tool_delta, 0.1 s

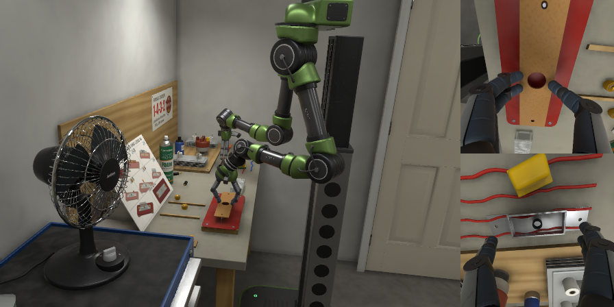R -1 624 1997, 0 100 0, -12 0 -99, 126, tips 0 -75 146, 12 74 147, -12 74 146. L 7 635 1388, 0 100 -1, -99 0 12, 39, tips 0 26 145, 12 -30 146, -12 -30 146. Base. Camera 700, 1 30 95, 100 -4 0

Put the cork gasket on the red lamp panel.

R500500500t500501500i500500500m500500501 L500500507500500500486t500490497i500508499m500509498 B500500500
